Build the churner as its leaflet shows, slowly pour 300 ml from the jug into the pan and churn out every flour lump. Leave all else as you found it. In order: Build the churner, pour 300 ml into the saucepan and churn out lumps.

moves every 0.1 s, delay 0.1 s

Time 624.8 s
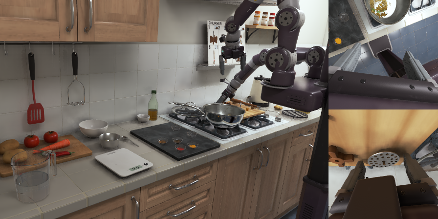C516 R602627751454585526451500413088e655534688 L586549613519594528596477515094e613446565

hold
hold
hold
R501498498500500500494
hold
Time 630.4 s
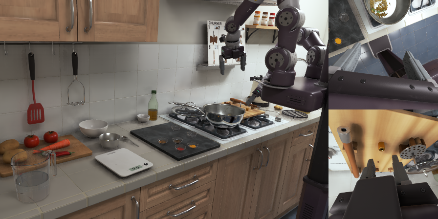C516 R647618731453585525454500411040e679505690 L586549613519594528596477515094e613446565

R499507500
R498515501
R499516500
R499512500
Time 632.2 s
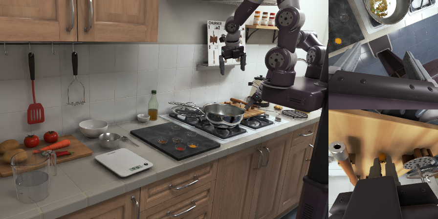C516 R646627732453585524454500411014e678513692 L586549613519594528596477515094e613446565

R500477499
R496472495
R491470490
R483469483
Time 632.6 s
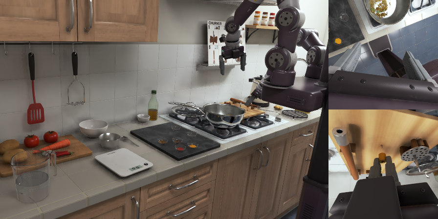C516 R645619731453585525454500411014e678506690 L586549614519594528596477515094e613446565

R477472477
R474482475
R475493476
R481499481
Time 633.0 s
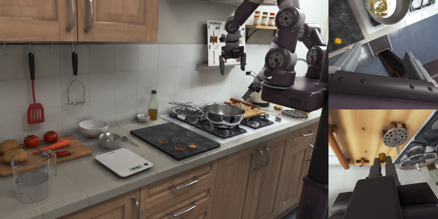C516 R636608724454585525453501411014e671495684 L586549613519594528596477515094e613446565

R488500487
R495500493
hold
R500499499
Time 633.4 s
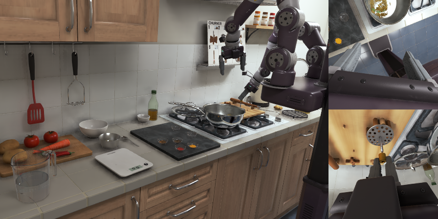C516 R629608718453585524454500411014e667494680 L586549613519594528596476515094e613446565

hold
hold
R500502499
R500505499
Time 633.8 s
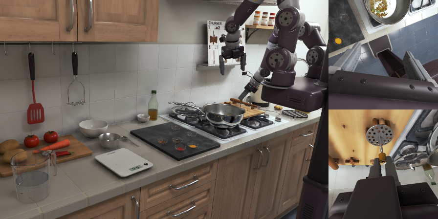C516 R629608718453585524454500411014e667494680 L586549613519594528596477515094e613446565

R500507500
R500510500
R501515499
R501519499
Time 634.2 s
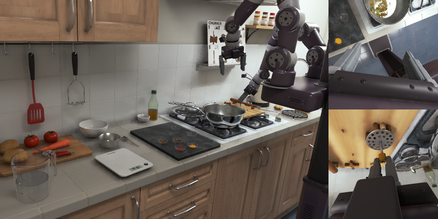C516 R629613719453585524454500411014e666498681 L586549613519594528596477515094e613446565

R501523498
R500526499
R499510502
R501502500
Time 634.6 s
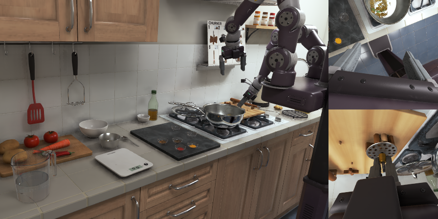C516 R628621719453585524454500411014e665506683 L586549614519594528596476515094e613446565

hold
hold
hold
hold
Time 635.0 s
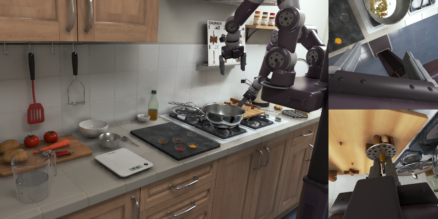C516 R629621718453585524454500411014e665506683 L586549613519594528596477515094e613446565

hold
R500499499500500500517
hold
hold
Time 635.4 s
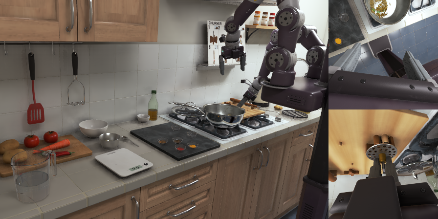C516 R629621719453585524454500411028e665506683 L586549614519594528596476515094e613446565

hold
R501493499
R501482499
R499473503500501500503
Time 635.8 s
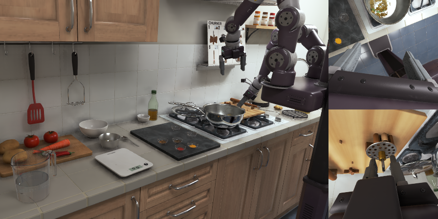C516 R629618718453585524454500411031e665505683 L586549613519594528596476515094e613446565

R497467510500503500500
R495473522500506500508
R491486537500509500500
R489497547500511500509
